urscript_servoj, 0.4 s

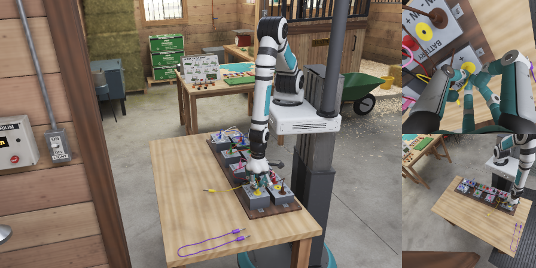R joints -55 38 134 0 8 40, 257 287 107, 0 0 -100, 96 27 0, 1, tips 0 -13 144, 26 -8 109, 5 4 145, -5 4 144, -26 -8 108. Torso joints 882. Base. Camera 489 1400 891, 0 -91 -42, -100 2 -5
servoj([-0.9669, 0.6546, 2.3366, 0.0046, 0.1457, 0.6921])
rq_move(253)
set_thumb([0.000, -0.013, 0.144])
set_index([0.026, -0.008, 0.109])
set_middle([0.005, 0.004, 0.145])
set_ring([-0.005, 0.004, 0.144])
set_little([-0.026, -0.008, 0.108])
set_torso([0.882])
set_base([0.000, 0.000, 0.0000])

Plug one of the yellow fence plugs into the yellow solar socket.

servoj([-0.9679, 0.6528, 2.3382, 0.0040, 0.1467, 0.6935])
rq_move(221)
set_thumb([0.000, -0.023, 0.141])
set_middle([0.011, 0.015, 0.146])
set_ring([-0.010, 0.015, 0.146])
set_little([-0.026, -0.008, 0.109])
set_base([0.000, 0.000, 0.0002])
